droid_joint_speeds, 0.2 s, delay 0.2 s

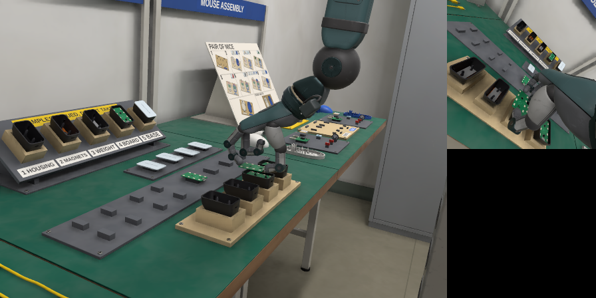R joints 87 47 129 -34 3, 99 -453 63, 3 -2 -100, 1 -100 2, 28, tips 16 18 107, 16 77 108, 7 44 66. Torso joints 730. Base. Camera 778 -167 310, -85 -44 -28, -48 87 8

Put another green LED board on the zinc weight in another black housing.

[0.02, 0.00, 0.00, 0.00, -0.01, 0.86, 0.000, 0.000, 0.000, 0.000, 0.000, 0.000, 0.000, 0.000, 0.000, 0.000, 0.074, 0.000, 0.00]
